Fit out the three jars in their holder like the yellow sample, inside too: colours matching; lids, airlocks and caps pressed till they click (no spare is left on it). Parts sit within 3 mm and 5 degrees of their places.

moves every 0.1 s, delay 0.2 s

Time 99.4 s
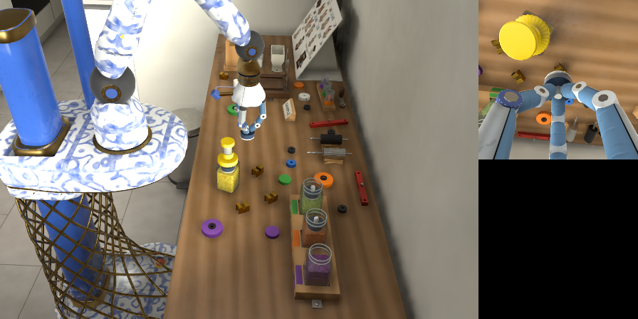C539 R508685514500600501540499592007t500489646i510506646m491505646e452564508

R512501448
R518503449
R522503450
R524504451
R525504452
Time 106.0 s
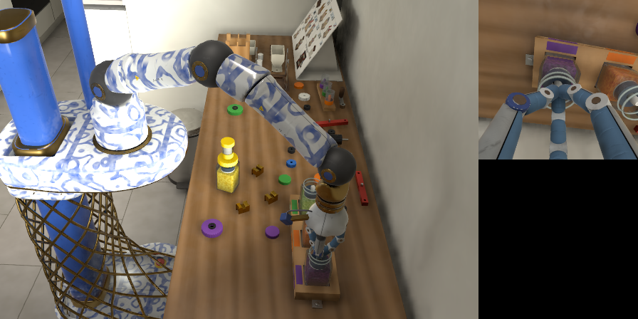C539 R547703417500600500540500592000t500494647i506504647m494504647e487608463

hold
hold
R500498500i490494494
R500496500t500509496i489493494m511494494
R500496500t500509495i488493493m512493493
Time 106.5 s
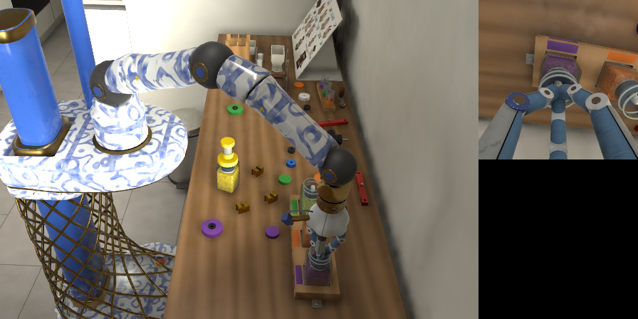C539 R547702417500600500540500592000t500494647i506504647m494504647e487609463

Rt500510495i487492492m513492492
Rt500511494i486491491m514492491
Rt500512493i485491490m515491490
hold
R499500500t500506496i490494493m509494493
R498500500t500496498i501500497m499500497
Rt500490499i509505499m492505499
Rt500490500m492506500
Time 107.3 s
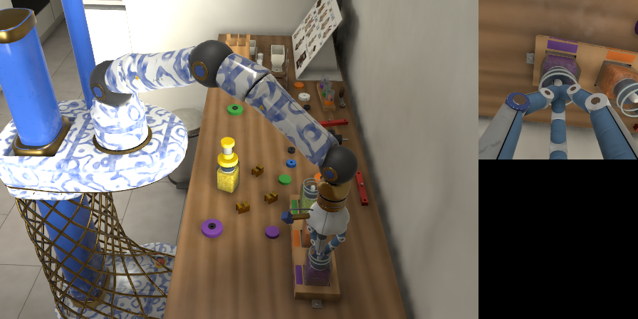C539 R547701417500600500540500592000t500494647i506504647m494504647e487608463

Rt500493501m493504501
Rt500498501m497502501
hold
hold
R500499500t500505500i496498500m504498500
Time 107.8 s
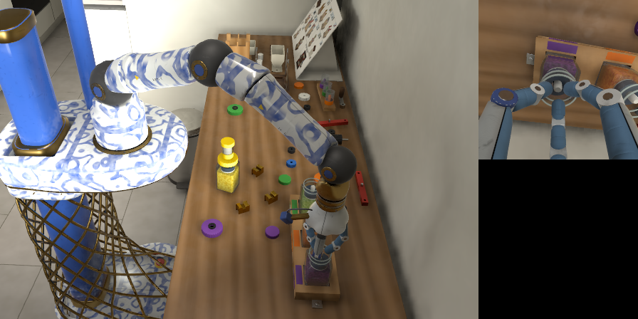C539 R547701417500600500540500592017t500484647i514509646m486508646e487608463

R501498500
R501498500t500506500i496498500m504497500
R501498501t500505500i496497500m504497500
R501498500t500505500i496497500m504497500
R501498500t500505500i496497500m505497500
R500501500t500504500i495497500m505497500
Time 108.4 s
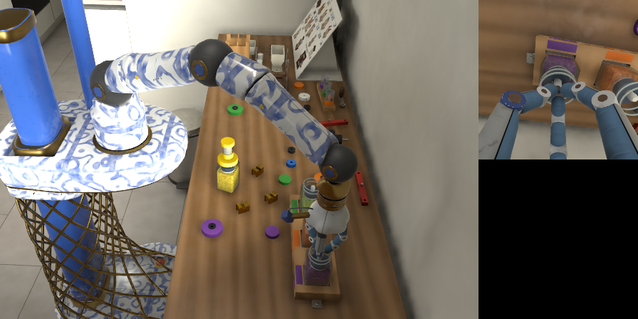C539 R547700417500600500540500592005t500491647i510506647m491505647e487607463

R500505500t500502499i499499499m502499499
R500507500t500506497i494497496m506496496
R500507500i494496496m507496496
Rm506496497
hold
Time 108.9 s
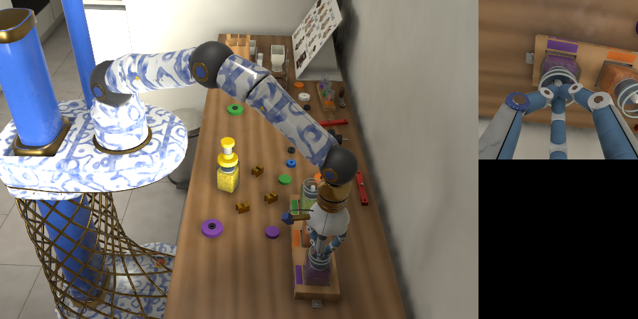C539 R547702417500600500540500592000t500493647i507504647m493504647e487608463

Rt500509496i490494495m510493494
Rt500513493i485491491m515491490
hold
Rt500510495i489493493m511493493
Rt500507497i492495496m508494496
R499501501
Ri491494495m509494494
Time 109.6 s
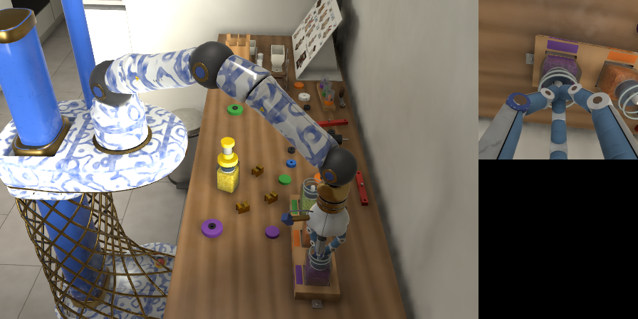C539 R547703417500600500540500592000t500494647i506504647m494504647e487609463

Rt500508496i490493494m510493494
R499502501t500510495i489493493m511493493
Ri488492492m512492492
R499501501t500511494i487492491m513491491
R499498501t500512493i486491490m514491490
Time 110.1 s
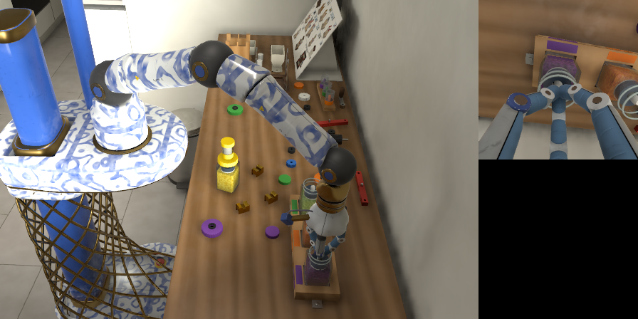C539 R547703418500600500540500592000t500495647i506504647m494504647e487608463

R500496501i485491490m515490490
R500496501
R500498500
hold
hold
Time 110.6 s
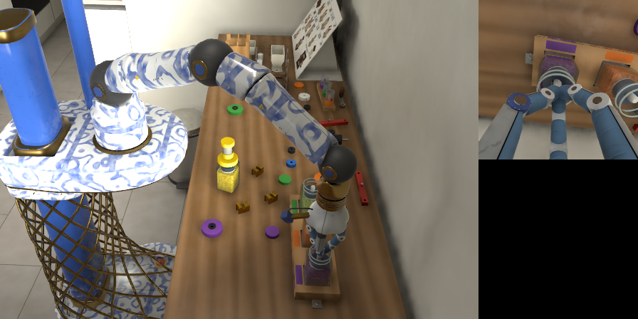C539 R547701418500600500540500592000t500495647i506504647m494504647e487607464

R499500499i486491491m515491490
Rt500507495i491494493m509494493
Rt500496498i501500497m499500497
Rt500489500i508504500m492504500
Rt500489501i508505501m491505501
Rt500493501m493504501
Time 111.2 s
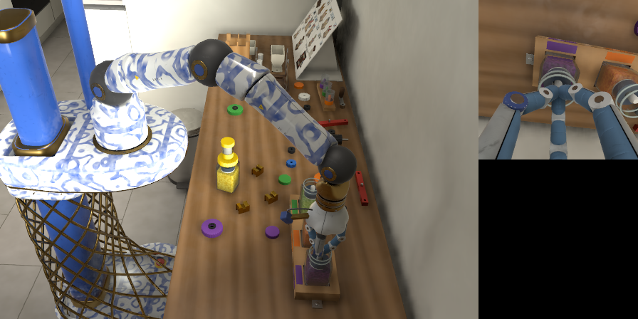C539 R547701418500600500540500592001t500492646i507504645m493504646e487607463

hold
hold
R499490500t500498500i503501500m498501500
R496481502t500492500i509505500m492504500
R482485511t500487500i512507500m488507500
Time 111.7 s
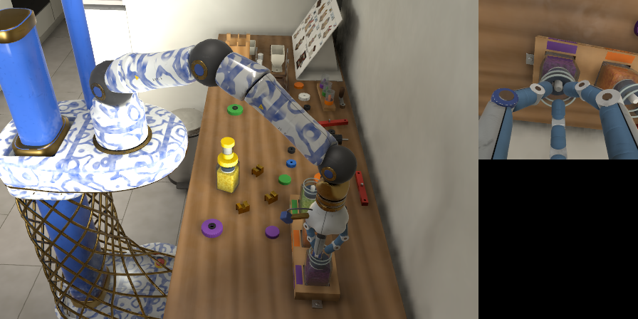C539 R547700417500600500540500592018t500483647i514509647m485509646e487607464

R468495521t500484500i515508500m485508500
R460504526t500483500i515509500m485509500
R458510527t500483500i516509500m484509500
R459514527t500483500i516509500m484509500e484475515
R459516527t500487500i512507500m488507500e486479513
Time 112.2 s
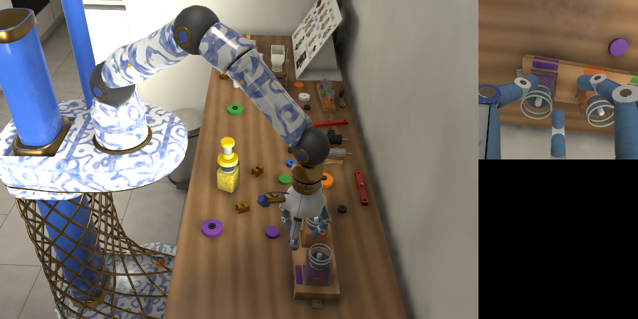C539 R533698427501600500540500592059t500462647i532519647m468518646e480592469

R458516527e487482510
R458516527e487485508
R459517527e488488507
R459517527e490490505
R459516526e491491504
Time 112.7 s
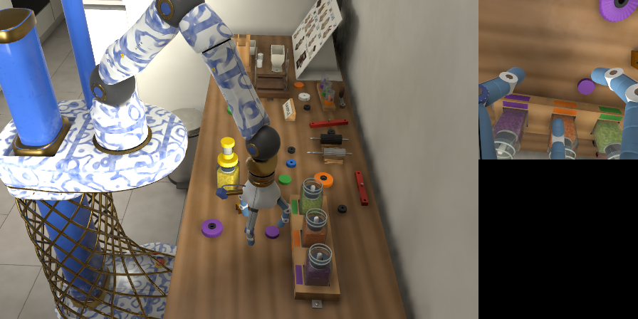C539 R508707444501600500540500592091t500446647i546527647m454526646e470580476

R459516526
R459516526
R462516525
R473516518
R485516510
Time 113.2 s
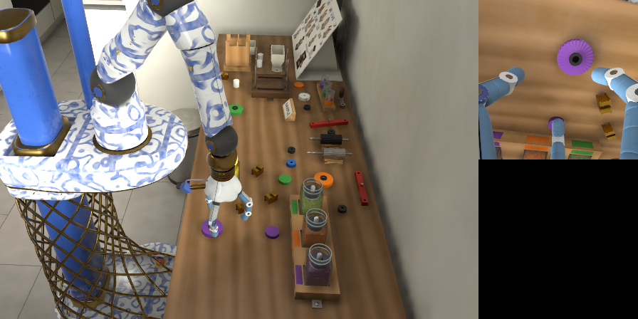C539 R488715457500600500540500592091t500446647i546527647m454526646e466576476

R494510504
hold
hold
hold
hold
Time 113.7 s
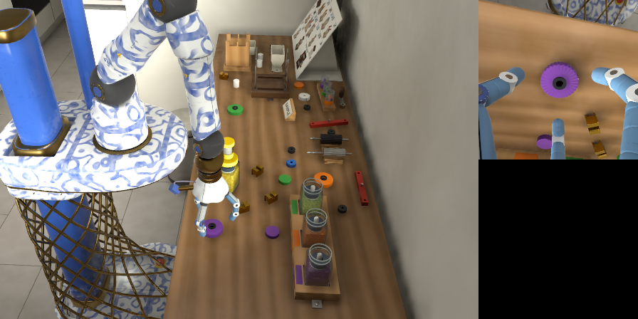C539 R483720461500600500540500592091t500446647i546527647m454526646e468578474

hold
R500509500t500504500i496497500m505498500
R501518501
R501521501t500504500i496498500m504497500
R501518501t500505500i496498500m504497500
R500511501i496498500m504497500
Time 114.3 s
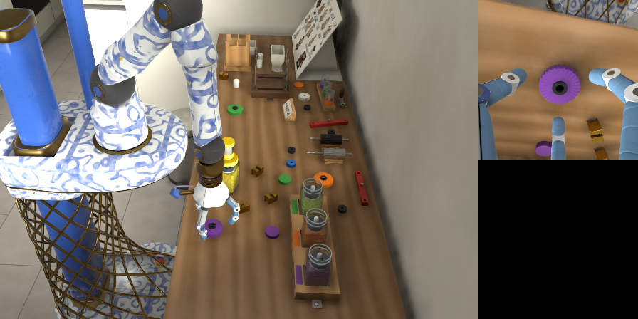C539 R483727461500600500540500592083t500450647i543524647m458525646e472583470

Rt500505500i496498500m504498500
Rt500505499i496498500m504498500
Rt500505500i496498500m504498500
Rt500505500i496498500m504498500
Rt500505500i496498500m504498500
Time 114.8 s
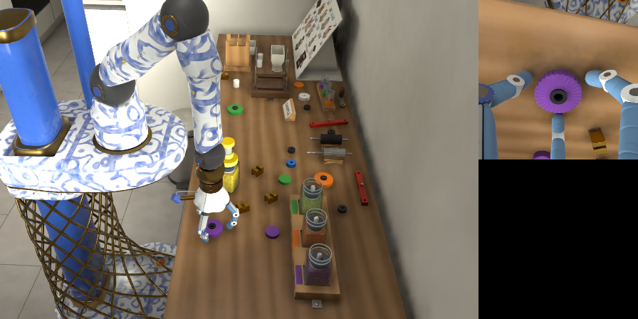C539 R483729462500600501540500592072t500457647i539523647m462522646e474586469

Rt500505500i496498500m504498500
Rt500505500i496497500m504498500
Rt500505500i496497500m504498500
Rt500505500i496497500m504498500
Rt500505500i496498500m504498500
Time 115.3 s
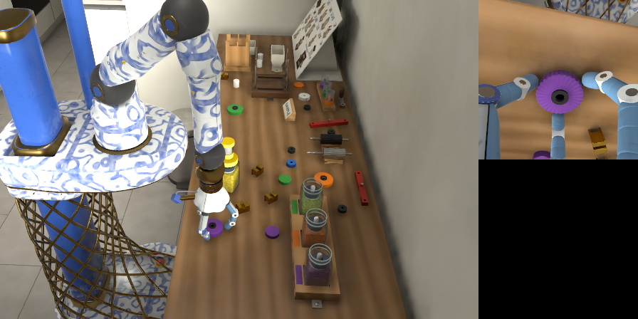C539 R483729462500600501540499592060t500465647i535520647m467519647e474586469

Rt500501500i499500500m501499500
Rt500505498i493496498m506496498
Rt500510496i487492496m513492496
Rt500514495i482489494m517490494
hold
R500498500
R501489500i483490495
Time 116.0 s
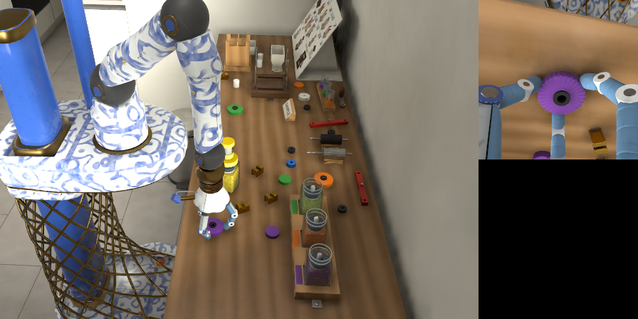C539 R483729462500600500540500592053t500469646i533519646m470517646e474586469

R503478498
R512470492
R524466484
R534469477
R539474474e501498507
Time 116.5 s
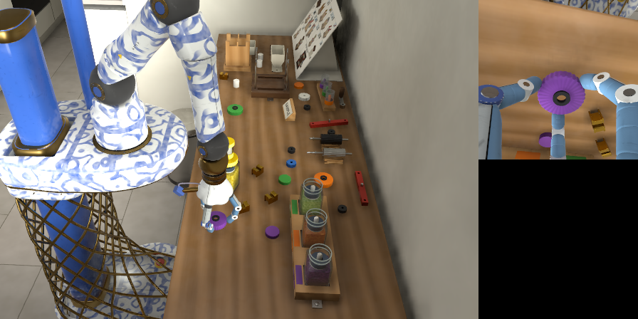C539 R487719459500600500540500592053t500469646i533519646m470517646e469580474

R541478472e507504503
R542480471
R542481471
R542482471
R542482471
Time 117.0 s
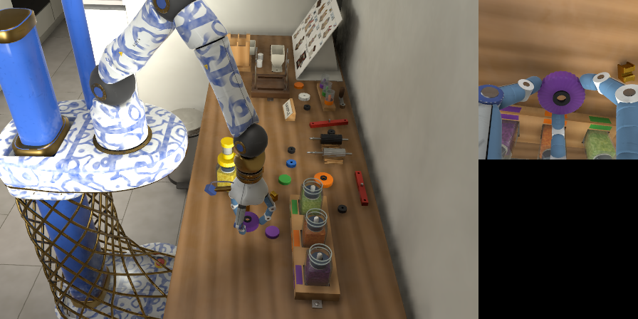C539 R510705442499600500540500592053t500469646i533519646m470517646e470580476

R542482471
R542482471
R543482471
R543483471
R541487472
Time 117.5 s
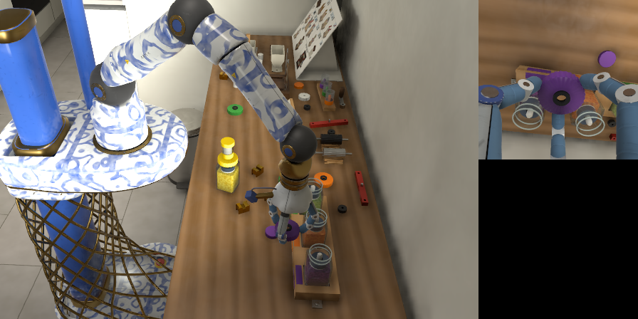C539 R531696427499600501540500592053t500469646i533519646m470517646e477588471

R531496479i484489495m517492494
R519504487
R508504495
R502502499
hold
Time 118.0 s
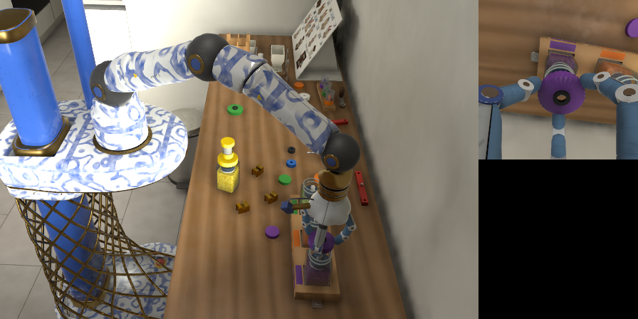C539 R546693416499600501540500592053t500469646i533518646m471518646e485605464

hold
R501504500500500499500
R501510500
R501513500
R500514500i482491494m515491495
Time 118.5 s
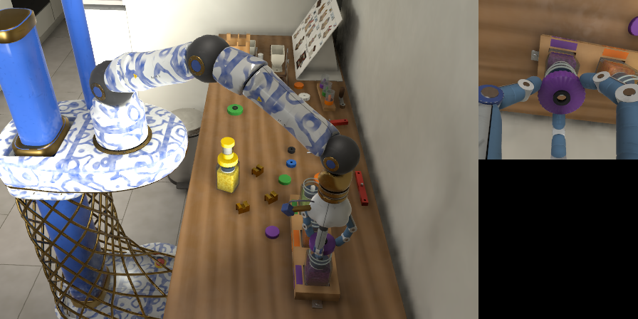C539 R547696416500600500540500591053t500469646i533518646m471518646e486606463

R500514501
R500513500
R500508500
hold
hold
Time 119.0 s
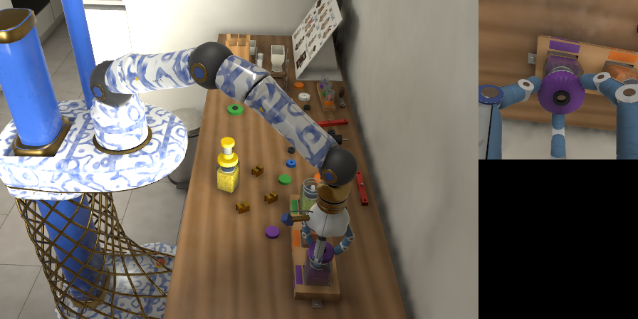C539 R547702416500600500540500592053t500469646i533519646m470517646e487609462

hold
R500500500t500523490i470482486m529484486
R500501500t500537479i455473469m544475469
Rt500542474i450470460m549472460
R500502500
R500506500i449470460m548474461
R500510500t500540475
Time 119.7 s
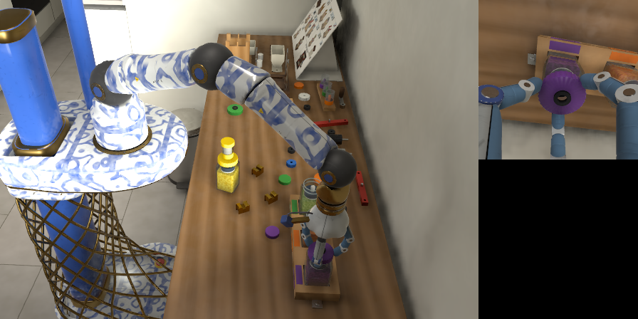C539 R547703416500600500540500592051t500471645i533519646m472516645e487609462

R500515500
R500518501i449471461m547473461
R500518501
R500517501
R500513501
